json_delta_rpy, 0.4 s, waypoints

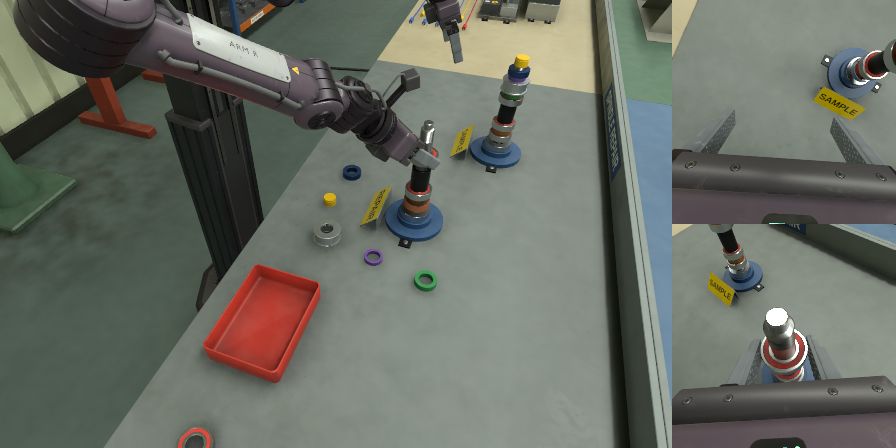R 465 -41 995, 45 60 -66, 80 -60 0, 50. L 381 364 1021, 30 17 -94, 50 -87 0, 110. Base. Camera 648 -691 1477, -35 61 -71, 88 48 -1

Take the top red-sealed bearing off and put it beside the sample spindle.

{"right": {"position": {"x": -2.3, "y": 5.1, "z": 94.1}, "rotation": {"roll": 0.8, "pitch": -0.8, "yaw": 0.1}, "grip": 0.36}, "left": {"position": {"x": -1.0, "y": 0.0, "z": 0.0}, "rotation": {"roll": -0.1, "pitch": 0.0, "yaw": 0.0}}, "base": {"forward": -0.1, "left": -0.1, "turn_left": 0.0}}
